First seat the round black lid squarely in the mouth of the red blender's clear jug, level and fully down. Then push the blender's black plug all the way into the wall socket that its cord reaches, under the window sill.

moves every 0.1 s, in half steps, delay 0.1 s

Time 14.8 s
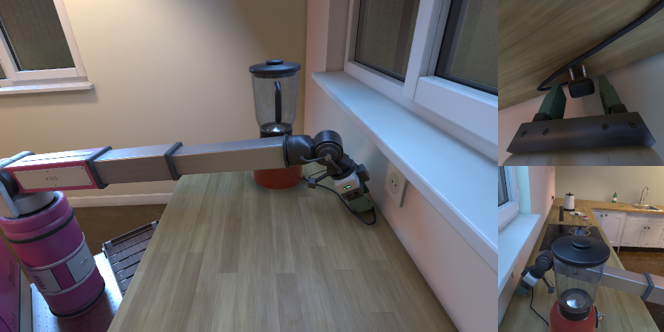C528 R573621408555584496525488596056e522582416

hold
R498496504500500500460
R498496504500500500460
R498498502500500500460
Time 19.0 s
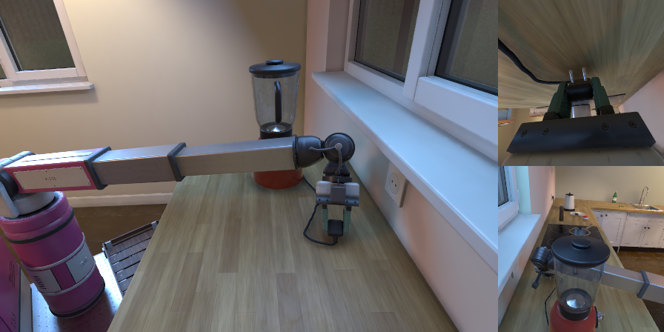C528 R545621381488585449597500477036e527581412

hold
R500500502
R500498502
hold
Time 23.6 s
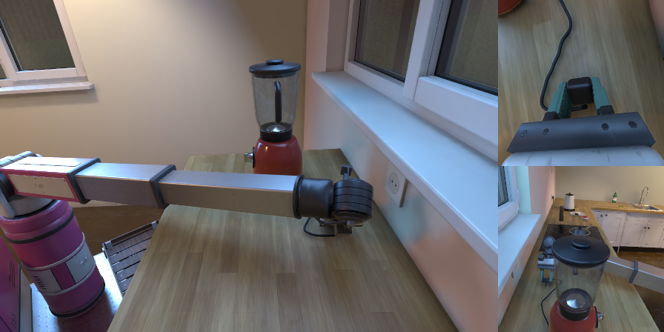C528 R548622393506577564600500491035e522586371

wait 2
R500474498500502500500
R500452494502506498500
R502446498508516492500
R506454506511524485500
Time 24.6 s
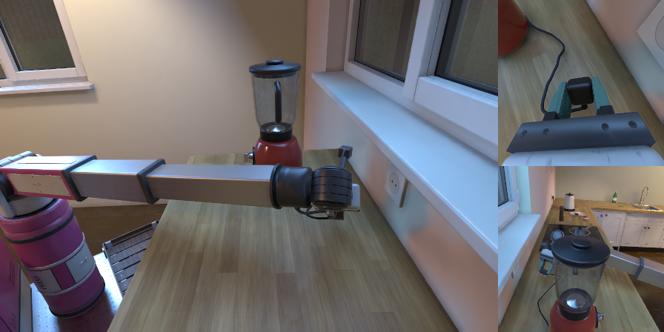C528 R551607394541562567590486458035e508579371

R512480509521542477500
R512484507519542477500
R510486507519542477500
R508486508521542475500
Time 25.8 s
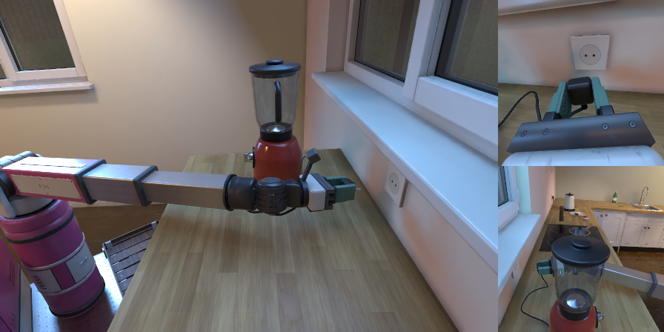C528 R556599395600501507507495400035e484598399

R498490500511522489500
R498492500508516494500
hold
hold
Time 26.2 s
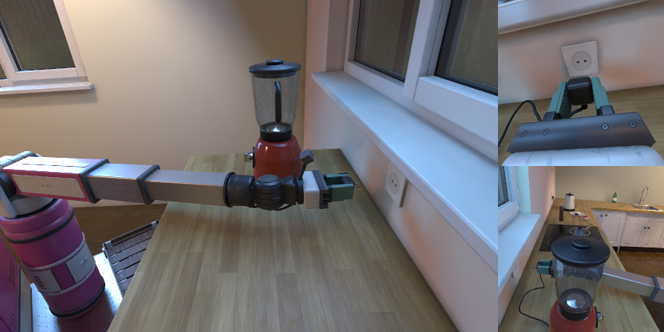C528 R556598395600497497497500400035e484600404

hold
R520496503500500498500
R540494502502500496500
R556494499502500496500
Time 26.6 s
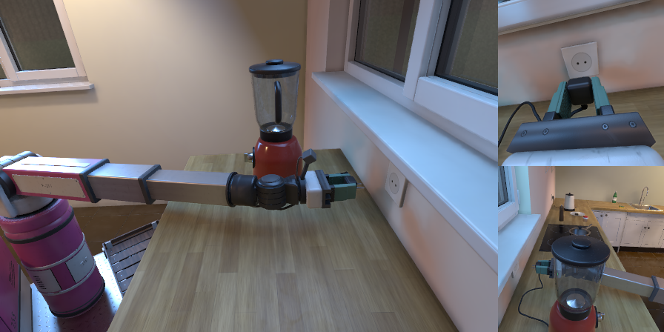C528 R561598395600495497497500400035e488600404

R560494499500500496500
R552494499
R542494500500500498500
R532496500
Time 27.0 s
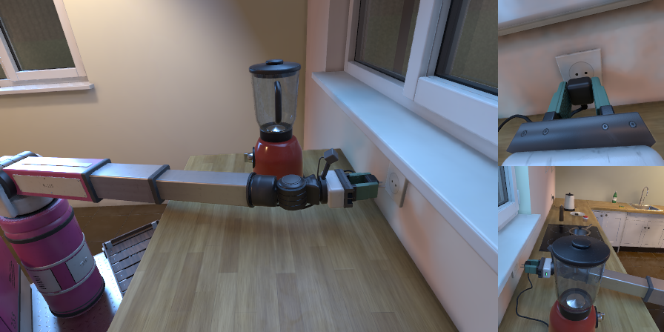C528 R573598394600493497497500400035e500601403

R524498501
R518496501
R516496501
R514496501
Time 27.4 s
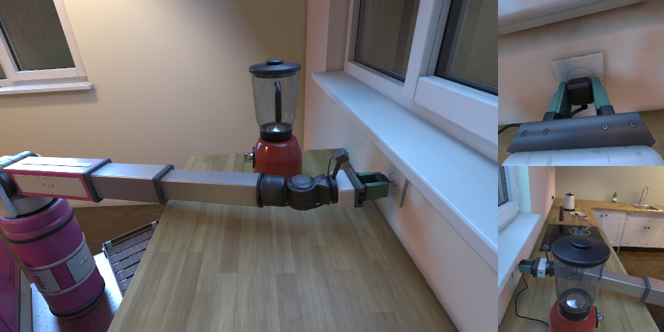C528 R577597394600493497497500400035e504601403

R514498503
R510498503
hold
R508498502500500500500
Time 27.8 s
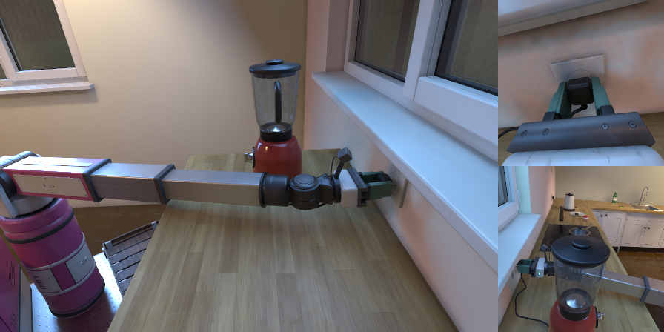C528 R578597394600493497497500400035e505601403

hold
hold
R514498501
R522498503
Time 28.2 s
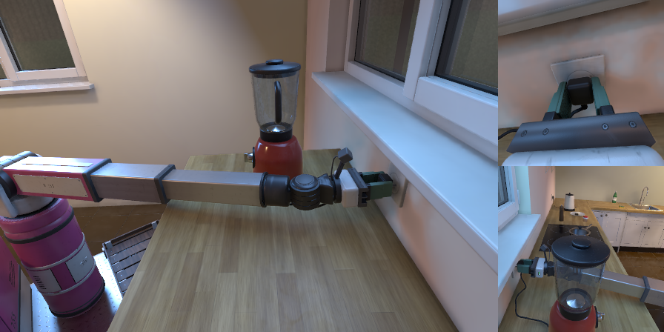C528 R579597394600493497497500400035e506601403

R526498503
R528498503
R534498502
R538498502
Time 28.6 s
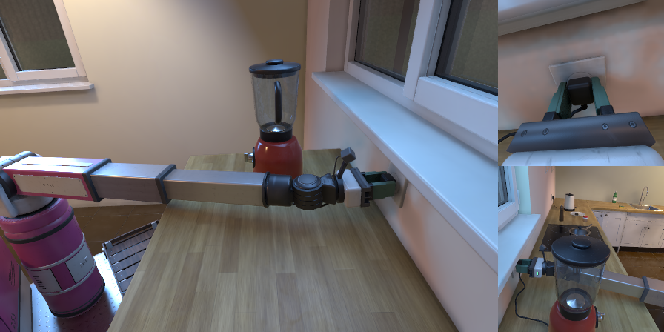C528 R580597394600493497497500400035e508601403

R534498502
hold
hold
R536498502
R540498502
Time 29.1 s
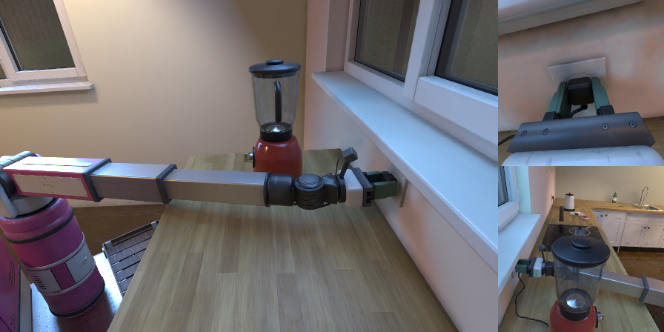C528 R581597394600493497497500400035e508601403

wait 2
R530498502
R520498503
R512498503
R506498504500500500523
R504498504
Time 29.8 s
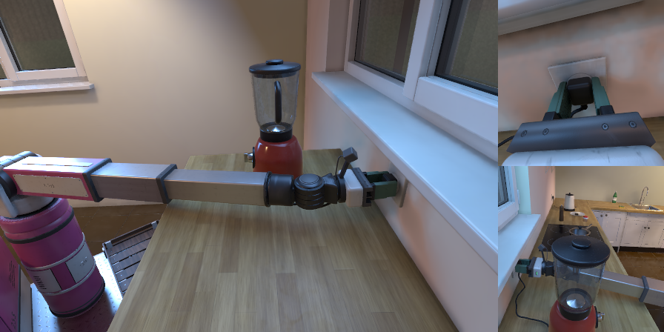C528 R581597394600493497497500400035e508601403

hold
hold
hold
hold
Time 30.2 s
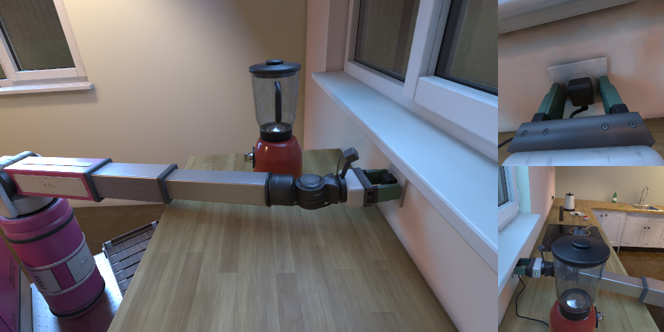C528 R581598394600493497497500400058e509601403

hold
hold
R496498502
R482498503
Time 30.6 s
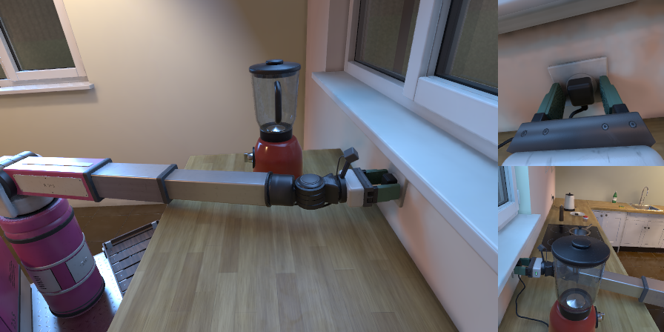C528 R581598394600493497497500400058e508601403

R466496504
R452494502
R446494503
R438492503
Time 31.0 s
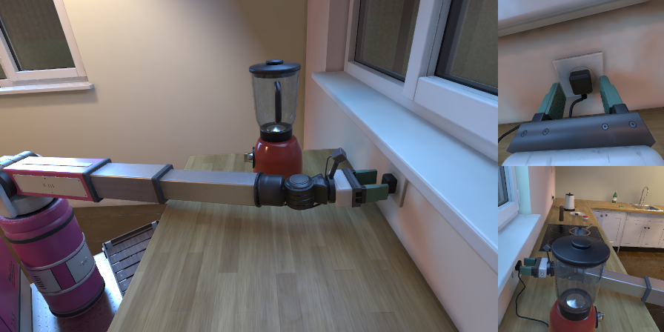C528 R572597394600493497497500400058e499600403

R436490503
R448492503
R466494504
R484496505
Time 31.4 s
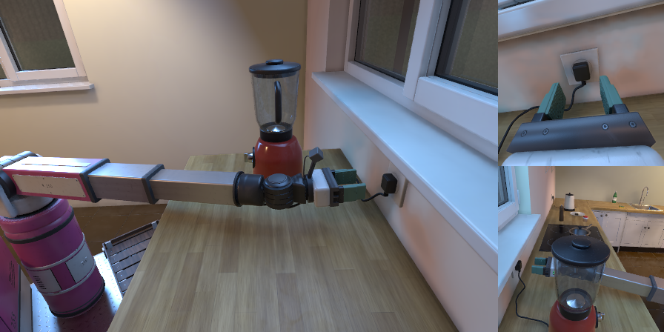C528 R561596394600493497497500400058e488600404

R494496502
hold
hold
hold
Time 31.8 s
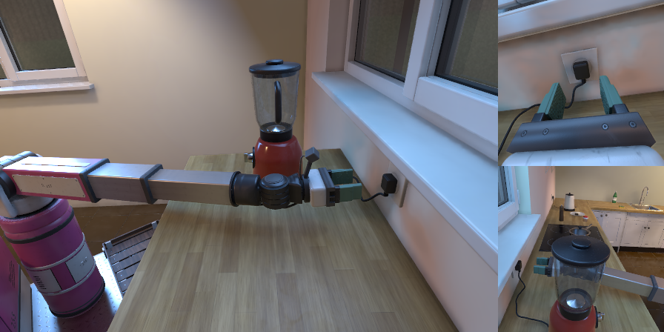C528 R560596394600493497497500400058e487600404

hold
hold
hold
hold
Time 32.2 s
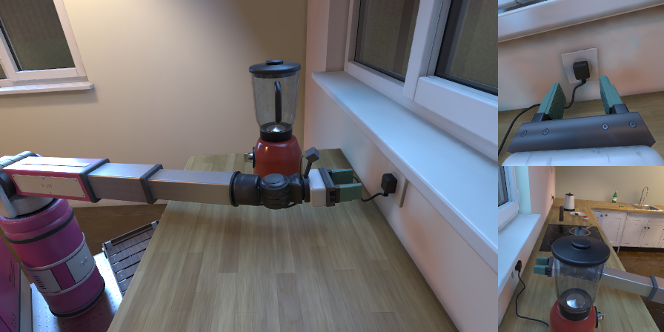C528 R560596394600493497497500400058e487600404

hold
hold
hold
hold
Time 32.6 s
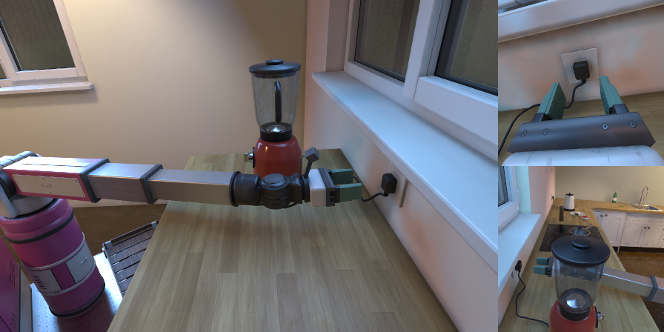C528 R560596394600493497497500400058e487600404

done
